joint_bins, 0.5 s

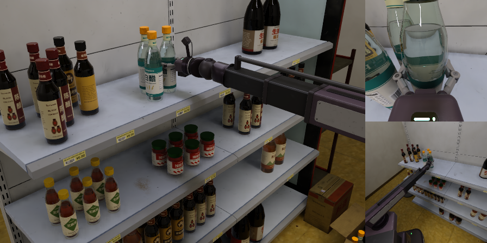R joints 48 129 144 -92 16 -88, 722 -661 839, 85 -52 -1, -52 -85 0, 63. Torso joints 871. Camera 645 664 1247, 1 -89 -45, -100 0 -1

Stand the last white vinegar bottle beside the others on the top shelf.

129 125 125 127 129 129 255 128
